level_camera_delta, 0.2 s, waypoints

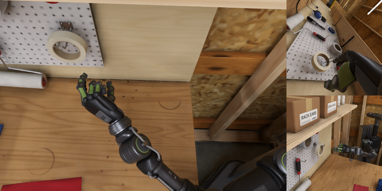R -124 539 332, -6 0 100, -86 -50 -5, 59, tips 16 12 113, 25 87 113, 7 88 114, -12 46 63, -26 44 58. Camera 806, 1 88 48, 100 -2 0

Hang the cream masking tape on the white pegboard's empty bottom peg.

done
